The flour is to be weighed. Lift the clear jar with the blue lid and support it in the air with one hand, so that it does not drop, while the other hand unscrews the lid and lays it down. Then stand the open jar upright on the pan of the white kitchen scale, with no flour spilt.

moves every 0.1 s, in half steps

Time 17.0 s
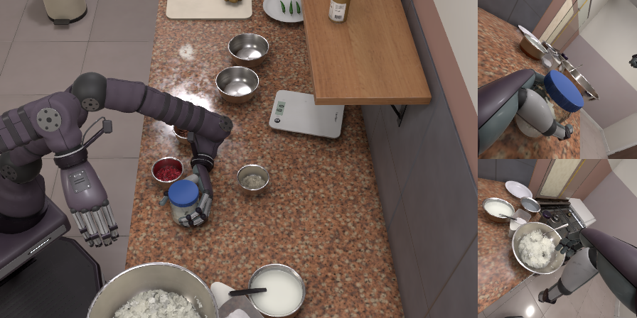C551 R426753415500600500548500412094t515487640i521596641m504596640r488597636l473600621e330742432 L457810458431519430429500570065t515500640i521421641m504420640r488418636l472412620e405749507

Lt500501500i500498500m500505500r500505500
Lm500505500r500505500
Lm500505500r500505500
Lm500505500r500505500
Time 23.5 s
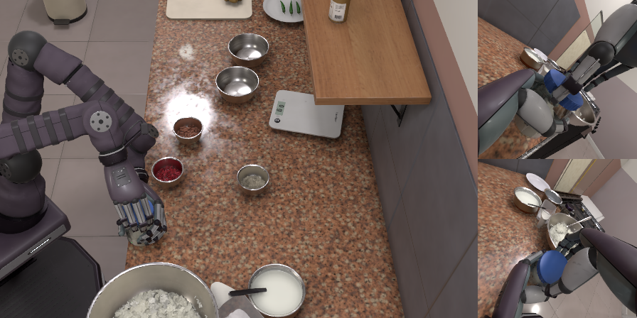C551 R438783440500600500548500412069t515502641i521586640m504587640r488584636l473587621e334748443 L435796431472517406404503529035t515484638i521430639m504439641r488425635l472414620e367731523

hold
Rr500494499
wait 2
R498496498500492498500
R498496498500482498500
R496496498500472500500
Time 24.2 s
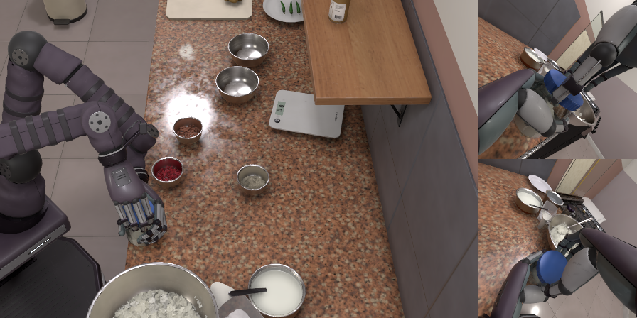C551 R439783440500600500552500414069t517502640i521586640m504586640r487581636l473584621e333746442 L435796431472517405404502529035t515484638i521430639m504439641r488425635l472414620e367731523

R496498500500468500500r501499500
R498498500500464500500t498544492m501486498r500501500
R498496502500464498500t494544492r500502500
R498496502500462498500t491543492m502487498r500499500 L494498498
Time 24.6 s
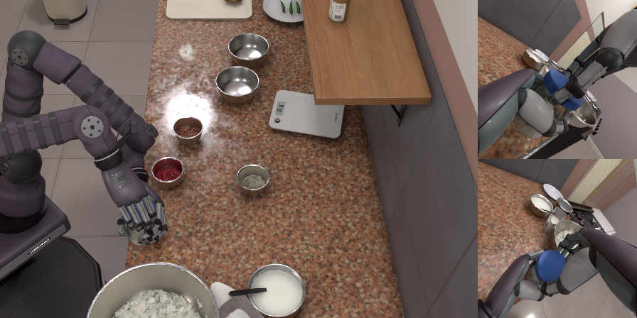C551 R438783440500600500565500424068t524502640i519586640m502585640r487580636l473584621e329742438 L435796431473517405404502527035t516485638i521430639m504439641r488425635l472414620e366731524

R498496502500462498500t488543493r500496500
R498498502500460500500t485543493r500497500
R498498504502458500500t481543492r500503500
R498498504502458500500t478543492i504473496 Lt496471495i499511498r501509497
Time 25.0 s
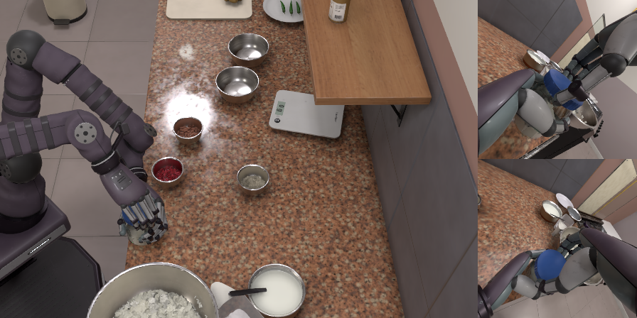C551 R438783440499600500579500439067t530503640i516586640m502584640r487579636l473584621e325739434 L435796432476517404403502525035t516485638i521430639m504439641r488425635l472414620e366731524

R498496504500456498500t475542492m503489498
R498496502500456498500i505472495r500495500 Li500512498m500515493r500507498l500505500
R496496500500456498500i503474495m504487497
R496496498500454498500r501497500
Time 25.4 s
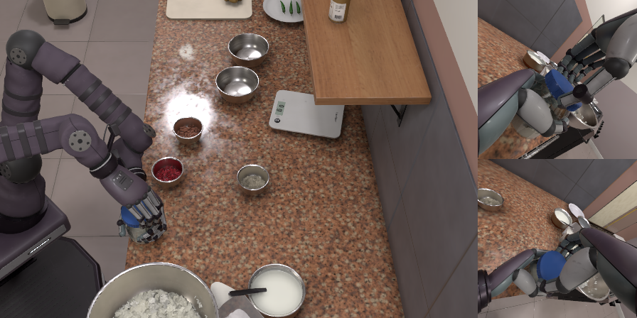C551 R438783440499600501590501456065t528504640i520585641m502585641r487580636l473584621e323738429 L435796431477517404403503524033t514485638i521431638m504443639r488430634l472416620e366731524

R496496500500454498500r501502500 Lt500471495l500505501
R496496500498464498500 L496498498500516502500
hold
Rm505486496r501495499 L496498498
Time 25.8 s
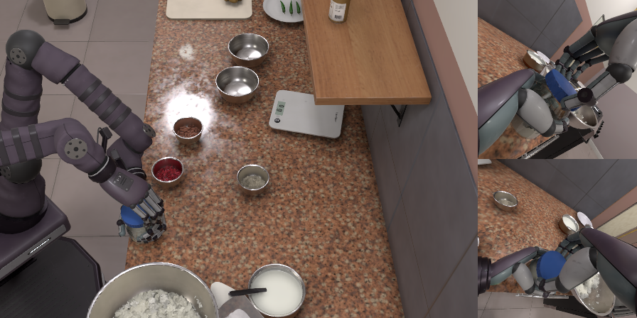C551 R438783440499600500595501470064t530505640i519585641m502585641r487582636l473584621e322737426 L435796431476517404403503525033t514485638i521431638m504443639r488431633l472417620e366731524

R498498502500486498500i503475495r501493499
Rr501496499
R496498500500484498500t475541491r501500500 Lm501513495r501505499
R496498500500474498500
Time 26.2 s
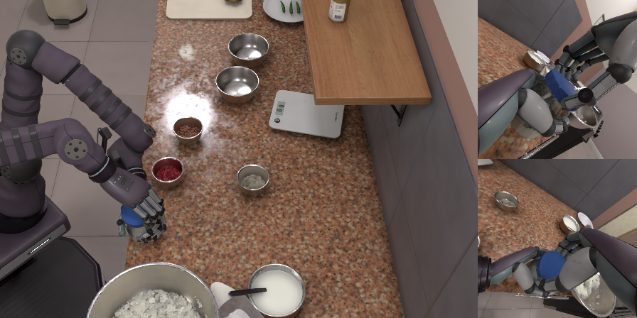C551 R438783440499600501596501471064t531505640i520585640m503585641r488581636l473584621e322737425 L435796431476516404403503525033t514485638i521431638m504443639r488432634l472417620e366731524

R496498500500464498500r501498500
R496496500500456498500i502476496r501495499
R496496500500454498500 L496496496500516500500
R496498500500454498500
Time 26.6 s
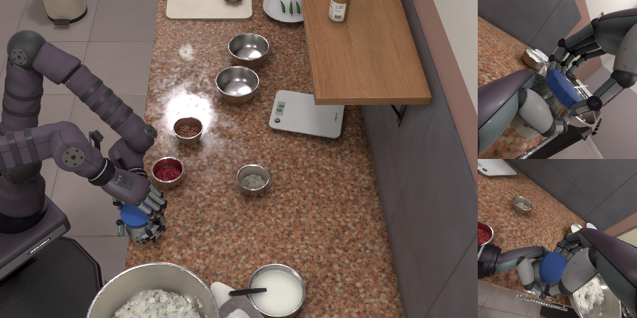C551 R438783441500600500600500493067t512502640i524581640m506586640r489584636l473584621e321737422 L434796431472516405404502528033t515485638i521431638m504444639r488433634l472418621e366731524

R496498494500460500500t487544491i499481497m501486497 L498498500t500471495r500505499
R497498492500474500500i498484497r499493499 L498498504500506498500
hold
Rt498543492
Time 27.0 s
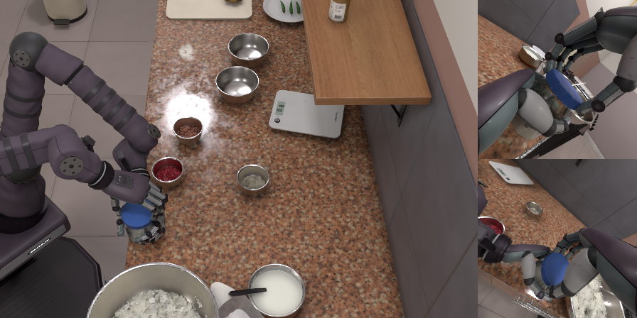C551 R438783442501600501600499508066t505502640i524580640m507587640r489586636l473584621e321737417 L434796431468516407405501532033t517485638i521431638m504444639r488434634l472419621e368731523

Rt500543492 Lt497470495m501511496r500505498l501503499
Rt502543493
R497498492498496502500t503541494i498485498m499487498 L496498504500500496500t496473496i500509499
R497498492498480502500t503537495i498487498m499488498r499493499 L496496504500506496500t496477497i500507500m501510497r500504499l500504500
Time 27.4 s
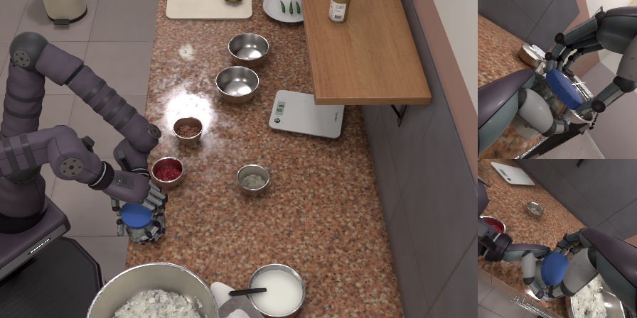C551 R438783441501600500600499510067t508501640i524581640m506586640r488585636l473584621e321737417 L434796431467517407406500533034t516486638i521430638m504444640r488434634l472419620e368731522

R497498492498458504500t503534496i498489498 L496496504500514496500t495479498i500506500m501509497
R497498492500432504500t502532497i498489499m500489498 L496498504498522496500t495481498i500506500m501508497
R497498492500414504500t501531497i499489499e554552442 L494498504498528496500t495482499i500506500l501503500
R495498492500404502500t499530497i499490499m500490499r500495500e571566449 L494498504500532494500t495482499m500507498r500503499
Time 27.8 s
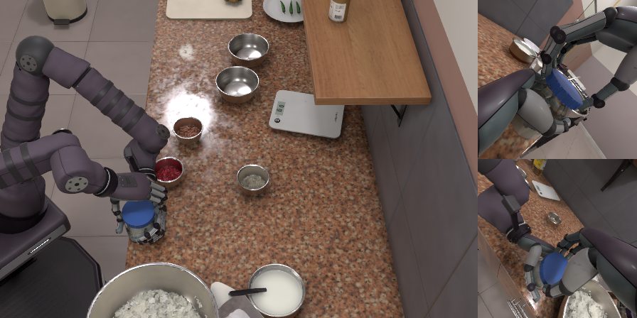C551 R437782441501600500587499550068t513501640i523581640m505585640r488583635l473584621e325741410 L433796432455515412411500546037t516488639i520429639m504444640r488434634l472419620e373732520

R495496492500402502500t498530497m500491499e582576472 L492498505500532494500t495482498i500507499
R495498492500412502500t497529497e586576500 L492500505502528494500l500502500
R497498492498428504500t497522499i499493499m500494499r500497500e580570527 L492500503502524496500t495482498
R496498494498456504500t498507500i500497500m500498500r500499500 L492500503502516494500t495483499i501505500
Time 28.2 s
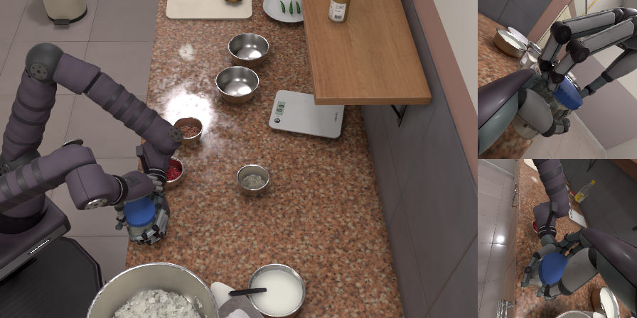C551 R437782441502600501551498586068t516500640i522582640m505585639r488582635l473584621e337753406 L433796433441515421420501560037t515488639i520429639m504443640r488433634l472418620e379733515

R496498494t499499500i500501500m500501500r500502500l500501500 L492500501
R496498496t498497500i500503500m500504500r500504500l500504500
Rt497496500i500505500m500506500r500506500l500506500
Rt497490499i499513500m500509501r500511500l500508500 Lt499482498i500506499m501506498
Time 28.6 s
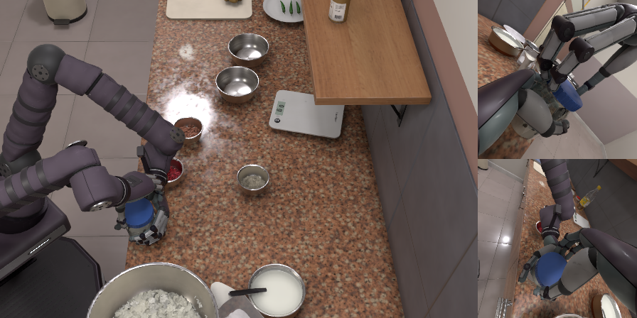C551 R437782440501600501547499588080t515494640i523587640m505591640r488587635l473589621e340756408 L432796433439516422422502562038t512489639i521429639m504443640r487433634l472418620e380734514

Rt498491499i499510500m499505501l500507500
Rt500496499i499505500l500507500 L498496500500496498500t501482499i500505500l500503500
R496500498500506502500t501501500 Lt501483499
R496498500500536500500 L498498500500494498500
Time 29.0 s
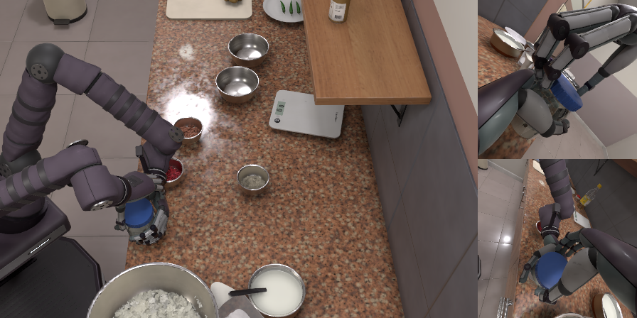C551 R437782440500600500548500588091t514488639i522595640m504594640r488595635l473598621e341756408 L432796433440516421421503561038t513489639i521429639m504443640r487433634l472418620e379733515

R498498502500570500500r500500501
R496498502500596500500
R498498502500608500500
R498498500500612498500
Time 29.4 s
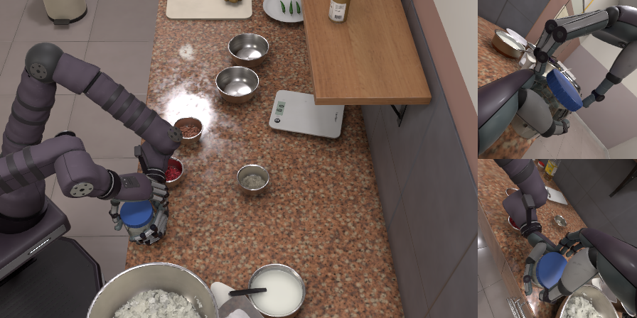C551 R437783441498600500589501546090t515489640i522595640m504594640r488595636l473598621e328744408 L432796433442516420420503559038t513489639i521429640m504443640r487433634l472418620e379733515

R500498500500612498500 L498496500502498500500
R500498498500614498500 Lt502482499m500505499r501503499
R500496498498614498500
R500496500498614498500
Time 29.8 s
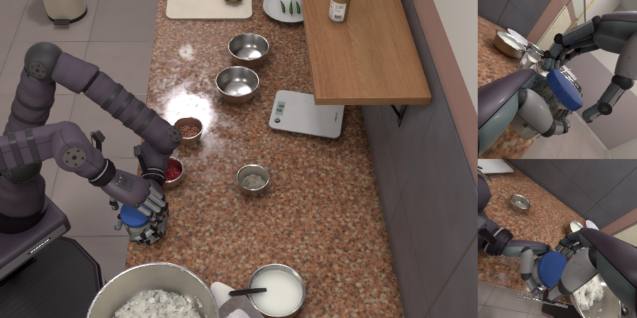C551 R438783440499600501597502478090t515489640i522595640m504594640r488595636l473598621e322737422 L432796433442517420419503559038t514489639i521429640m504443641r488433634l472418620e378733515

R502496500498614498500
R502496498496614498500
R500496498496612498500
R496498500496582498500
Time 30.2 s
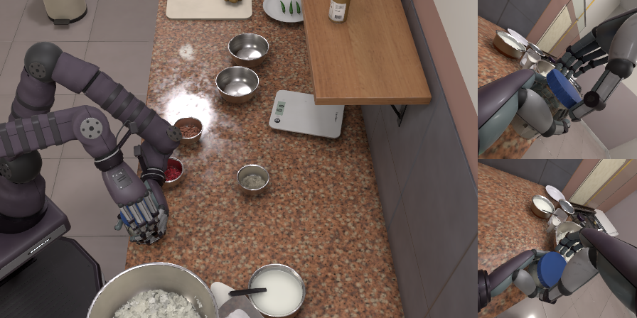C551 R439782440500600501561501421090t515489640i522595640m504594640r488595636l473598621e329742438 L432796433442517420419503559038t514489639i521429640m504443641r488433634l472418620e378733515

R496498500498544498500
R494498500498516500500 L496498498
R496498498t500503500i499496500m500496500r500497500l500498500
Rt500505500i499494500m500495500r500495500l500496500
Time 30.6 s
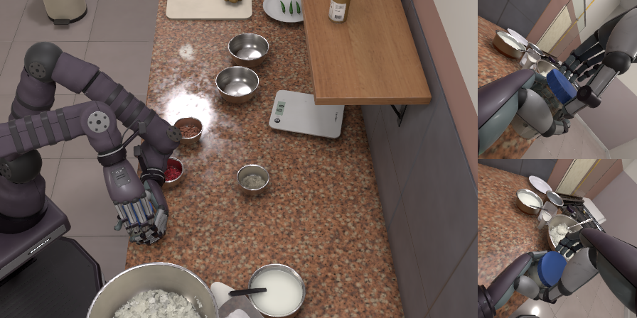C551 R439782440500600500551500414086t515491640i521592640m504592640r488593636l473596621e333746442 L432796433442517420419503559038t514489639i521429640m504443641r488433634l472418620e378733515

Rm500495500
Rt500504500i500495500m500495500r500495500l500497499 Lt502482499i499506499r500502500l499503500
Rt500505500i500495500m500495500r500495500l500497499
Ri500495500m499500500r500495500l500496500
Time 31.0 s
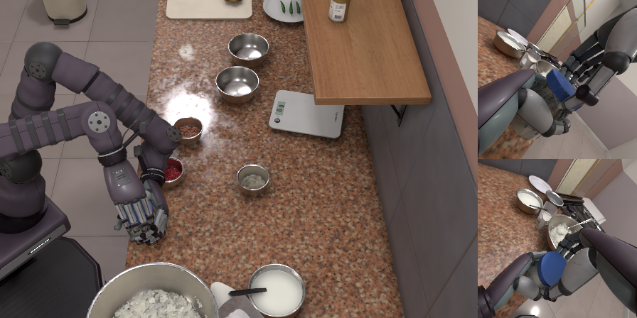C551 R439782440500600500551500414074t515497640i521586640m504587641r488586636l473591620e333747443 L432796433442517420419503559038t515489639i520430639m504443641r488433635l471419620e378733515

Rt500505500i501500500m500501500r500495500l500494500
Rt500501500i500501500r500495500
Rt500508501i500494500m500496500r500497500l500495500
R496498500t501518500i499487499m500492499
R496498500500498500500t501529498i499482498m500490498r500496499
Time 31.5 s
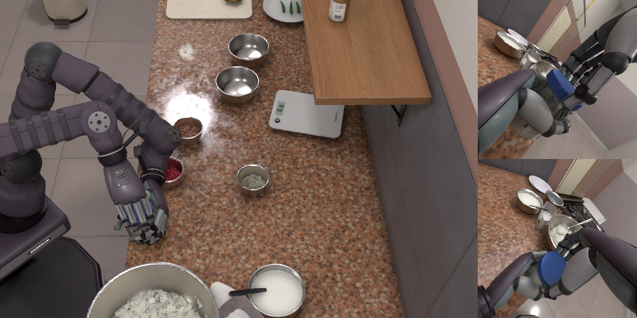C551 R439782440500600500551500414071t515500640i521585641m504587641r488582636l473584621e334747443 L432796433443517420419503559038t515489639i520430639m504443641r488433635l471419620e378733515

R496498500500480500500r500495499 L498498500500506500500
R496498500500458500500t501529497i499482497m500489498l500498500e467468460 L496498502500514500500
R496496500500428500500 L496498502500524500500
R494496500500406498500t499528497 L494498502502532500500t500482499r500503499l501503500
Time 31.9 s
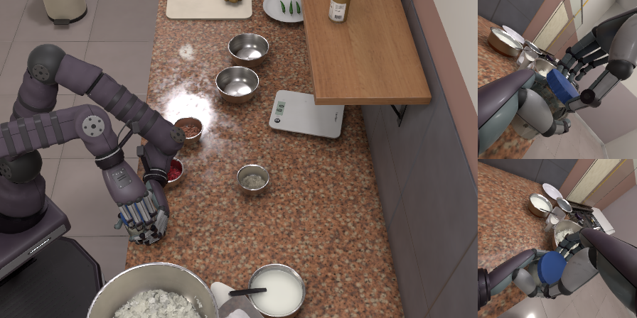C551 R439783440499600500564500423069t517501640i521584640m503586640r487581636l473583621e329742437 L432796433439516423422503563038t515489639i520429639m504443641r488433635l471419620e381734513

R494496502502392498500 L494498502500536500500
R492496503502386500500 L494496504500538500500
R492496503502386500500 L496496504500538498500
R492496503502386500500t497529497m501492499r501496500 L496498504500538498500t496482498
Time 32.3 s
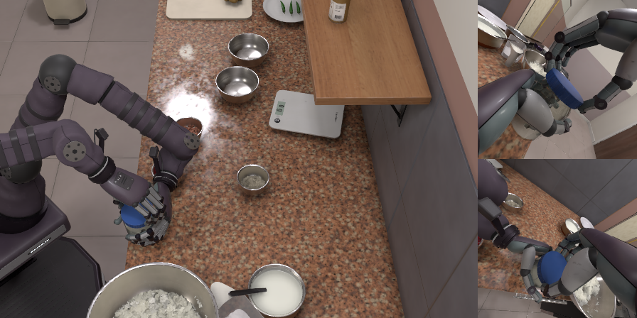C551 R438782440500600499599500487069t517501640i520584640m503585640r487580636l473582621e321737422 L430796435421516440440501580038t517489639i520429639m504443641r488434635l472420620e389737508

R492498501502386502500 L496498504498538496500
R492498501502386504500 L496498504498538496500e543526457
R494496498502386506500 L498498504500538494500
R494494496502386506500 L498498504500538494500
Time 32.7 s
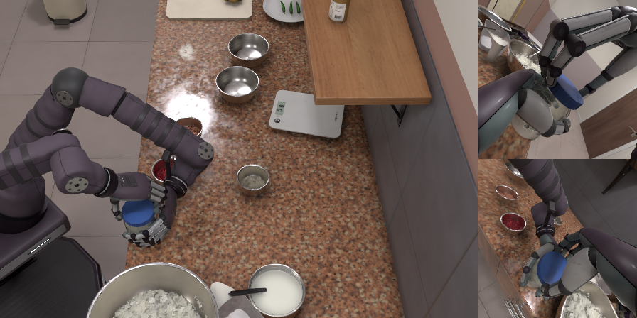C551 R438782441502600499584499554069t516500640i520584640m503585640r487580636l473582621e327743408 L429796437410514459459502591037t515489639i520429639m504443641r488433635l472418620e397742501

R494492494500404506500 L498500504502534494500
R494490496500428506500 L496502504502528496500
R492490497500458506500 L494502502504518496500
Lt503474495i500514497m501515495r500502500l500503501
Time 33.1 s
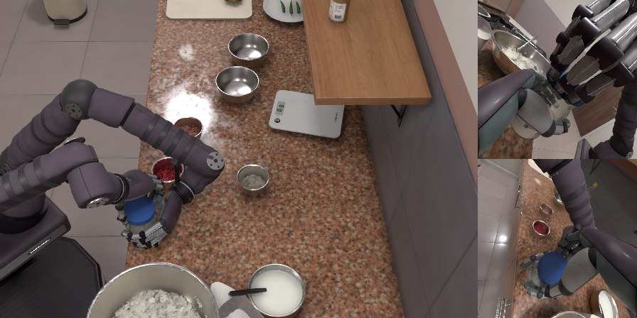C551 R438781440501600500549499587069t514500640i521583640m504586640r487581636l473582621e340755409 L429796438404515476476503597037t514488639i520429639m504443641r487433635l472419620e402746496

hold
hold
L498496500500500498500
Lm500515495r500502500l500501500
